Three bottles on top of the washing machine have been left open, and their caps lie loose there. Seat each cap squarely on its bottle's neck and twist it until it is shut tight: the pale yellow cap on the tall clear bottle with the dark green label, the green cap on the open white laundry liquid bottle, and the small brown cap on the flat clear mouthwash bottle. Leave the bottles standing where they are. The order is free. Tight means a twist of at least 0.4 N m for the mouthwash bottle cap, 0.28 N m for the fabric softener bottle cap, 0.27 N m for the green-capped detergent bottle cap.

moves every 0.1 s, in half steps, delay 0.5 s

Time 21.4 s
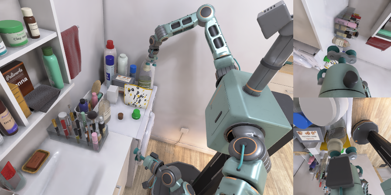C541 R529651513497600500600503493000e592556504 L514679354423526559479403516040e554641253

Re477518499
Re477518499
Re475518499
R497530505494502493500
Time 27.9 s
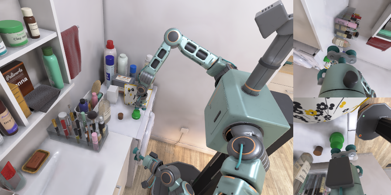C541 R517703452500600500600500496000e549587479 L513679354424526559479403516040e554641253

R500506500
R500506500
hold
hold
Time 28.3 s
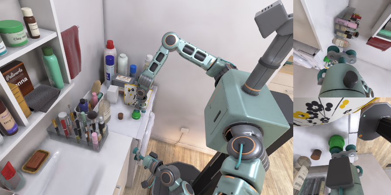C541 R517708452500600499600500496000e548590479 L513679354424526559479403516040e554641253

R500484500500502494500
R500458500
R500420500500502494500
R502392499502504493500
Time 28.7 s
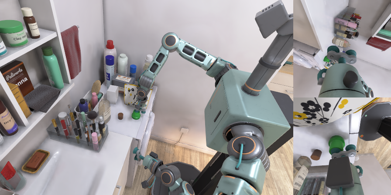C541 R517708452497600500600503495000e548591480 L514679354424526559479403516040e554641253

R501376504502506491500
R499368511502506491500
R493370525502510493500
R489376541503512495500
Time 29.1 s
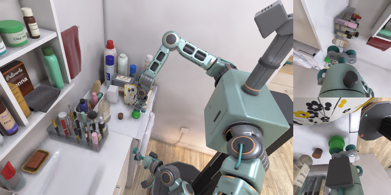C541 R517705452497600500600503495000e549587480 L513680354424526559479404516040e554641253

R485386561501514496500
R483396578501518498500
R479404590502520499500
R476414597504520499500
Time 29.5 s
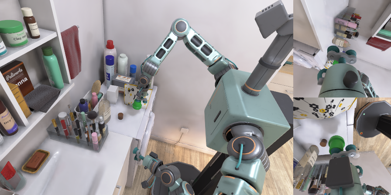C541 R517680452497600501600503491000e558569481 L513679354424526559479403516040e554641253

R474422604502520499500
R472432610502520501500
R472446617502520501500
R469460622502520501500
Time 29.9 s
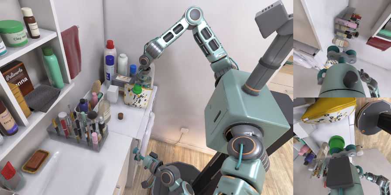C541 R514655464495600503598506481000e572555486 L513679354424526559479403516040e554641253

R468478626501518502500
R468494631501518502500
R470506630501518502500
R470510626501516502500
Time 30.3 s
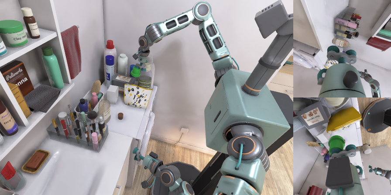C541 R509638486491599506594510467000e580550489 L513679354424526559479403516040e554641253

R473512614501514502500
R476510595500512500500
R483508570498508499500
R490506543498506499500
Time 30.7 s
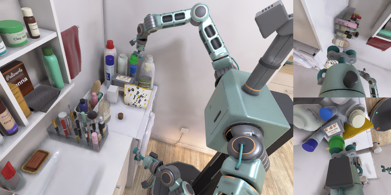C541 R503632512487599509588515454000e579554493 L513679354424526559479403516040e554641253

R496504520
R500502508
R502502501496500493500
R502502499
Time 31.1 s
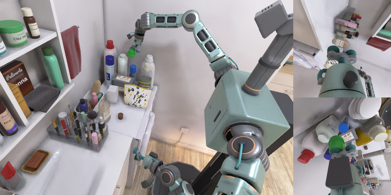C541 R497634536484598511582519446000e572564496 L513679354424526559479403516040e554641253

R502502499496500493500
R502502499496500493500
hold
hold
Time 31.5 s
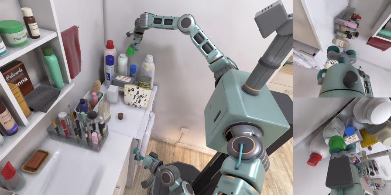C541 R495634542483598512580521443000e569568496 L513679354424526559479403516040e554641253

hold
hold
R504504499496500493500
hold
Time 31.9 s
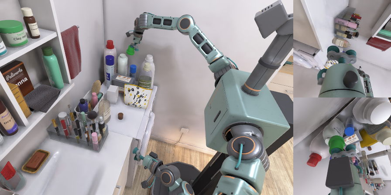C541 R495634542484598511580519443000e568569496 L513679354424526559479403516040e554641253

R504502499
hold
hold
R492502502
R479504506497500497500
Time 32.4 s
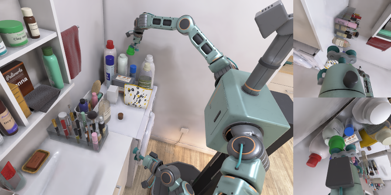C541 R495635542486598511580518443000e567570495 L513679354424526559479403516040e554641253

R462504511
R452506514497500497500
R450512515
R455520511498498499500
R473528506
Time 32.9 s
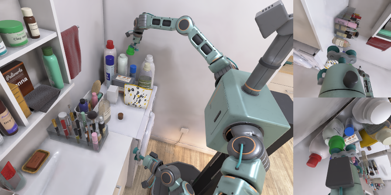C541 R494634542485598511580518443000e567570495 L514679354424526559479403516040e554641253

R492532502
R502526499
R505520496
R505516496
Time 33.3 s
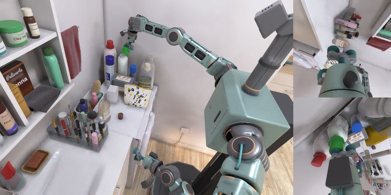C541 R484636545485598511580519443000e557585491 L513680354424526559479404516040e554641253

R505518496
R508518498
R508516498
R507512496
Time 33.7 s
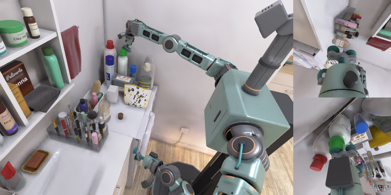C541 R481642546483598511580520444000e553596491 L513679354424526559479403516040e554641253

R505514496
R505514496
R504514499
hold
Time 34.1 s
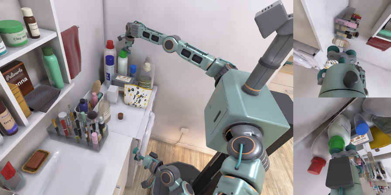C541 R481645546483598511580520444000e553597491 L513679354424526559479403516040e554641253

hold
hold
hold
hold
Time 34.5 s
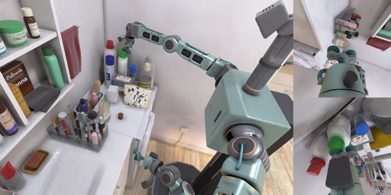C541 R481646546483598511580520444000e554597492 L513679354424526559479403516040e554641253

hold
R507504496
R509504495
hold
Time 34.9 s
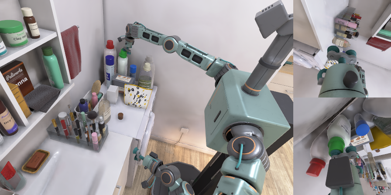C541 R481647546483598511580520444000e553597492 L513679354424526559479403516040e554641253

hold
hold
R503504497498500492500
hold
R503506497496500493500
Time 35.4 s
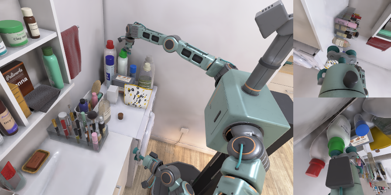C541 R481647546483598511580520444000e554596492 L513679354424526559479403516040e554641253

R503508497494500493500
R505510496
R506512498
R506514498
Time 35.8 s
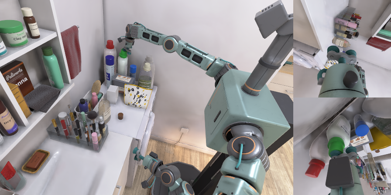C541 R481647546484598512581520444000e553597491 L513679354424526559479403516040e554641253

R506514498
hold
hold
hold
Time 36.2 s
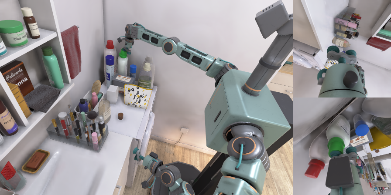C541 R481647546485598511581519444000e553600491 L514679354424526559479403516040e554641253

hold
hold
R504510499500500500530
R504508499501500502500
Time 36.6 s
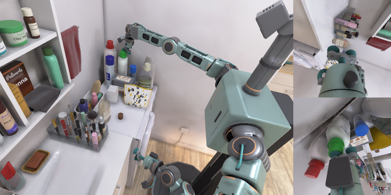C541 R481648546484598511581519444000e553600491 L514679354423526559479403516040e554641253

R504500499500500500500
R506488498
R507474496
R508464493499496498500
R503470495502478501500
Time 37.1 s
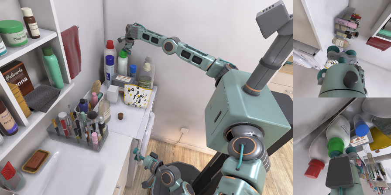C541 R481648546483598512580520444000e553598491 L514679354423526559479403516040e554641253

R496482501506456505500
R491492505509434508500
R488492508514418511500
R488494508518412511500
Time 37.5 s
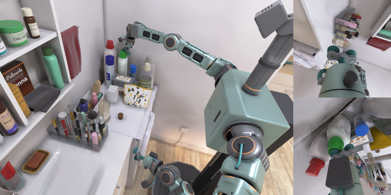C541 R482645546483598512581521444040e555591491 L513679354424526559479404516040e554641253

R490494507520414513500
R487494506523414514500
R488496508525416515500
R488498508530416516500
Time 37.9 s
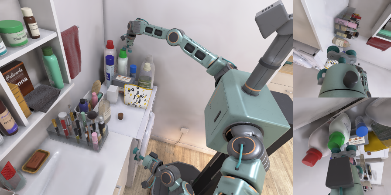C541 R481641546477597510592525471040e558586494 L513679354424526559479403516040e554641253

R488500508532416516500
R488500508536420516500
R488502508536422516500
R489504505536430516500
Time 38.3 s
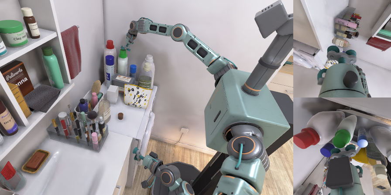C541 R478640547464593506588532535040e564582499 L513679354424526559479403516040e554641253

R491504505531442514500
R493502504522460510500
R495500504515474508500
R499500502507486504500
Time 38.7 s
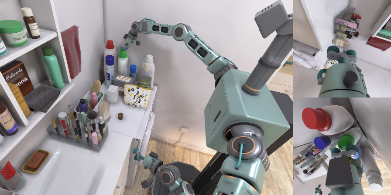C541 R475640549451587501541522588040e567583503 L513679354424526559479403516040e554641253

R500500500504494501500
hold
R500500500
hold
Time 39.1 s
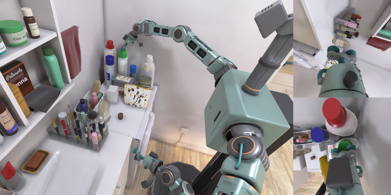C541 R473640550444583498504505600040e567585504 L513679354424526559479403516040e554641253

hold
hold
hold
R498498501
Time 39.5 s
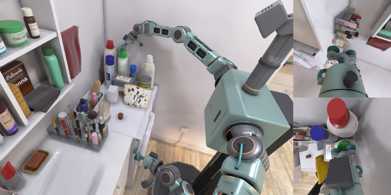C541 R473640550443582498499502600040e567586504 L513679354424526559479403516040e554641253

R496496501
R497496503
hold
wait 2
R491506498502502501500
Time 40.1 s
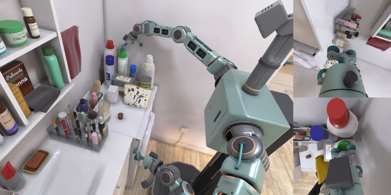C541 R473640550443582498499502600040e567586504 L513679354424526559479403516040e554641253

R483514499
R479530498502502501500
R479538500501504504500
R488530501500514506500
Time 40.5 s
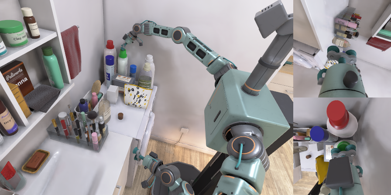C541 R473640551443582498499502600040e567587505 L513679354424526559479403516040e554641253

R497518503501528510500
R500516508503548516500
R503516512504564520500
R505516511505574515500
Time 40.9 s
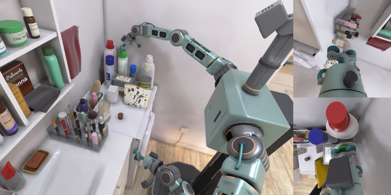C541 R469644550442581501501500600040e565591504 L513679354424526559479403516040e554641253

R505518511505576509500
R505518511505576503500
R505518509502576499500
R505518509501576498500
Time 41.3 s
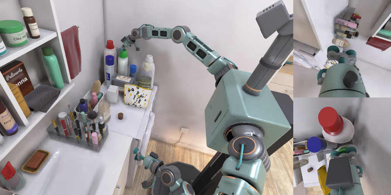C541 R469644552436574521532500595040e564581499 L514679354423526559479403516040e554641253

R507518510502574499500
R507518508502564499500
R506514505500552500500
R503496491500530500500
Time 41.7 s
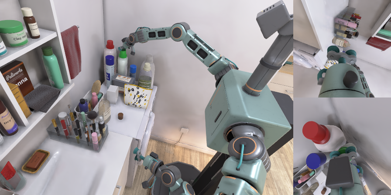C541 R471644554450571550571500571040e560578491 L514679354423526559479403516040e554642253

R503478482499510498500
R503474480499486498500
R504478484500464500500
R503486489501440502500
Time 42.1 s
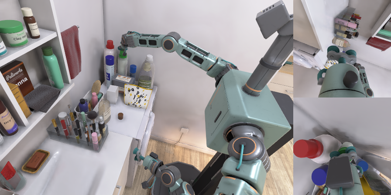C541 R473644555478571567595500531040e549590481 L514679354423526559479403516040e554641253

R502494493498422501500
R501500498498414501500
R500502500498412501500
R498502501494410493500
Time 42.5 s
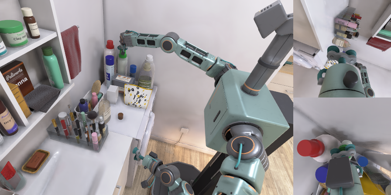C541 R473640551476572566594500534040e550584479 L513680354424526559479403516040e554641253

R496500499490412486500
R496498501492420481500
R496502501496432480500
R492510502499460488500
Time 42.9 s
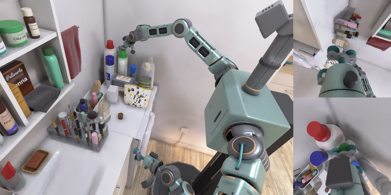C541 R473639550448572546566499575040e561571489 L514679354424526559479403516040e554641253

R490522501
R485532498
R483538499499502502500
R488530503500514506500
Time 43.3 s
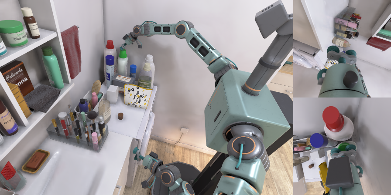C541 R472639550440580505507500600040e567581503 L513679354424526559479403516040e554641253

R495520506501528510500
R500518508502548514500
R503516512503566518500
R506516513506574515500
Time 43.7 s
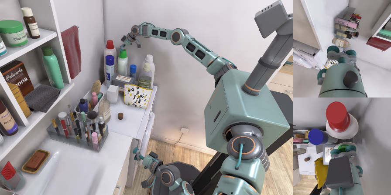C541 R469644550442581501501500600040e565589504 L513679354424526559479403516040e554641253

R505518511507576508500
R505518511503576503500
R505518511502576501500
R505518511502576499500
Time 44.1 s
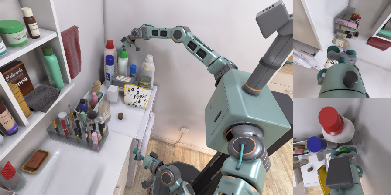C541 R469644552437576517526500597040e565585502 L514679354423526559479403516040e554641253

R507518510502574499500
R507518508502566499500
R506514505502552499500
R503496491499530498500
